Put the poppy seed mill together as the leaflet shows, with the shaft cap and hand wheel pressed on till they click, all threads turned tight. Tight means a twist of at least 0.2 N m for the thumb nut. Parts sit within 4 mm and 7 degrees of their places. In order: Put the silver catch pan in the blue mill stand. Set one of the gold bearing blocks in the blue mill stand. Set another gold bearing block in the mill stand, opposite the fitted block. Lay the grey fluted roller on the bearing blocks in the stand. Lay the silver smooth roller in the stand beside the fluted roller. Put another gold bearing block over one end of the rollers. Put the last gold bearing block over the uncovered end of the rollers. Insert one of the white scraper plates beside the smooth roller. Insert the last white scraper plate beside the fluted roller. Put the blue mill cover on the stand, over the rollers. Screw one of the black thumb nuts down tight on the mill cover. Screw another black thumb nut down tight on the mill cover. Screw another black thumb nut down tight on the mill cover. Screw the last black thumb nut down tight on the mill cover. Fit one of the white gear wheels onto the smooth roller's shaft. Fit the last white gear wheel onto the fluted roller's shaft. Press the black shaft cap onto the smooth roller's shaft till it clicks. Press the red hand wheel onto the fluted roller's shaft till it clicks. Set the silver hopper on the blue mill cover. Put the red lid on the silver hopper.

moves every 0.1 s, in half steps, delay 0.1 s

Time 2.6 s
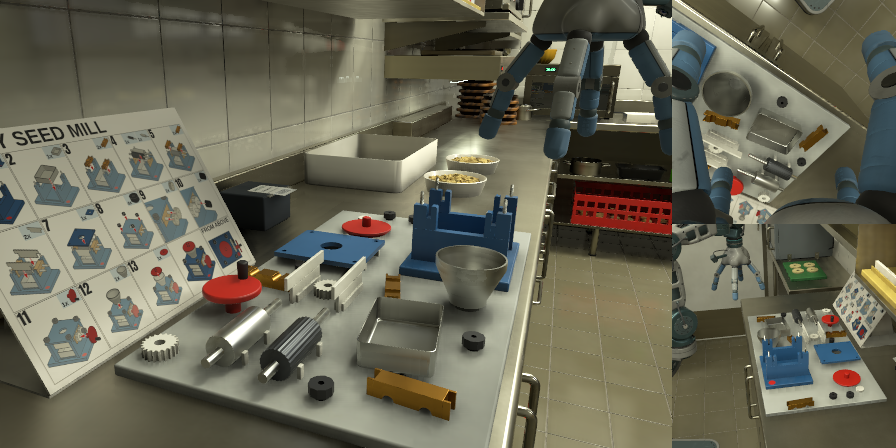C516 R563515397500600500446500416160t500407658i593500658m500593658r407500658e632459412

hold
B502500506
B508500519
B515500537
B521501552
R499500497 B524501560
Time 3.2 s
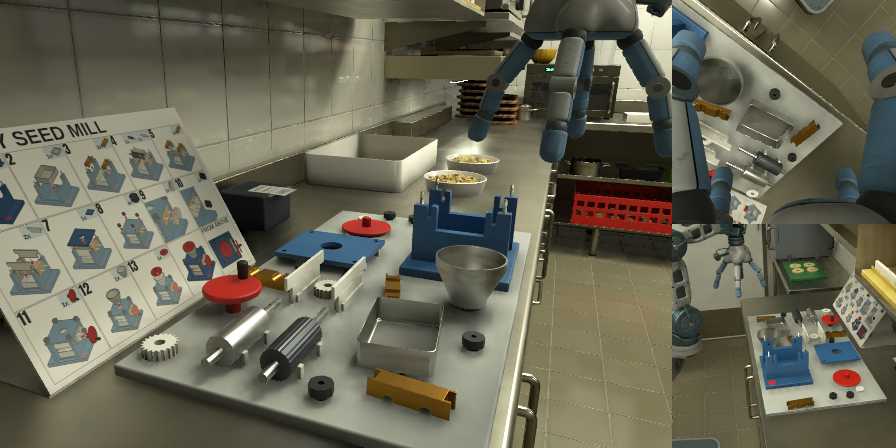C516 R557515391500600500452500412160t500407658i593500658m500593658r407500658e627459412

R499500497 B523501559
B521501552
B516501540
B509500521
B507500503
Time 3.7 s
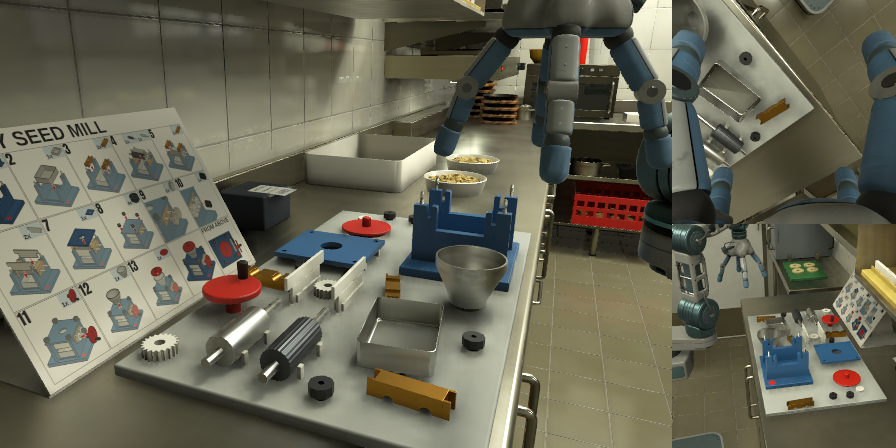C516 R546516373500600500470500405160t500407658i593500658m500593658r407500658e610459407

R502498504 B517500490
B532500483
B542499479
B545499478
B539499482
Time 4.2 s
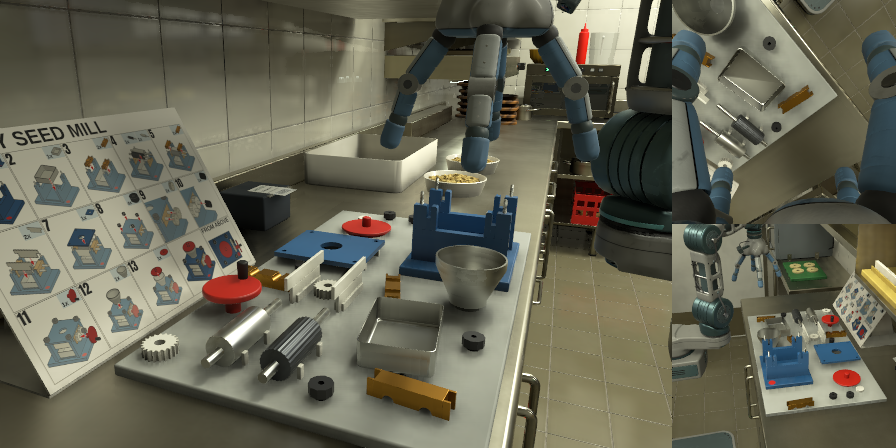C516 R530515386500600500464500407160t500407658i593500658m500593658r407500658e594459416

B526500489
hold
hold
hold
hold
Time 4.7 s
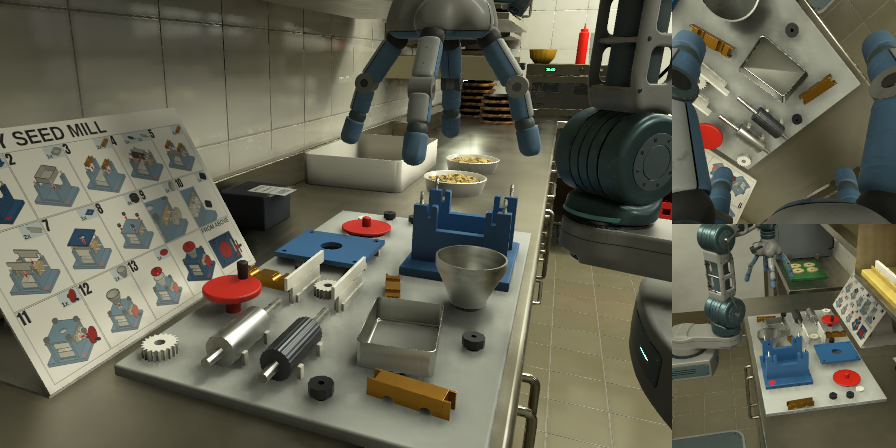C516 R524515390500600500463500407160t500407658i593500658m500593658r407500658e589459419

hold
hold
hold
hold
Ri501500500r499500500
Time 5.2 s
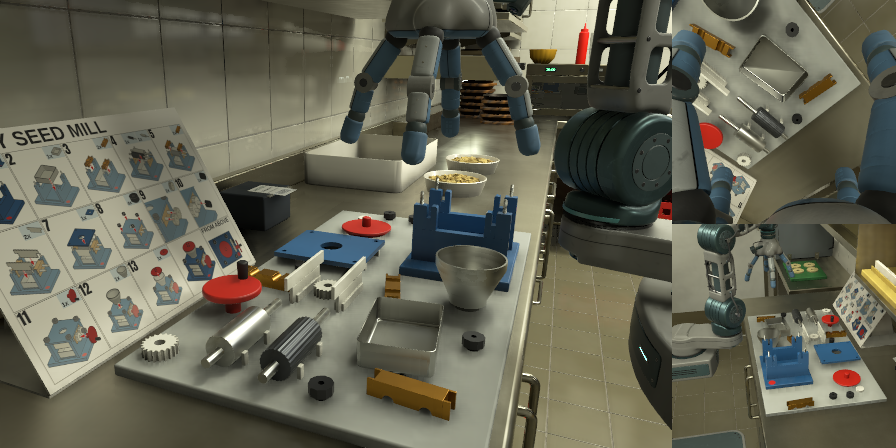C516 R524515390500600500463500407160t500407658i593500658m500593658r407500658e589459419

Ri507500497r493500497
Ri517500491r483500491
Ri521500488r479500488
Ri515500491r485500491
Ri516500488r484500488
Ri512500490r488500490
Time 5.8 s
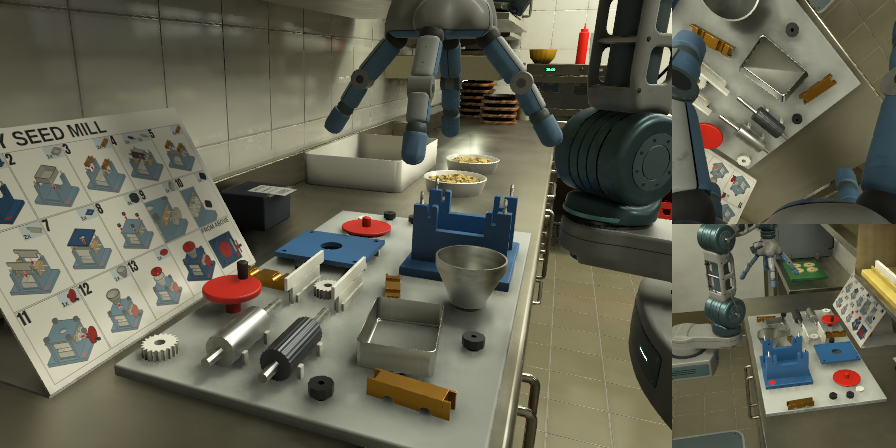C516 R524515390500600500463500407160t500407658i613500647m500593658r387500647e589459419

hold
hold
R500502500
R497510498498498499500
R489530498497496498500
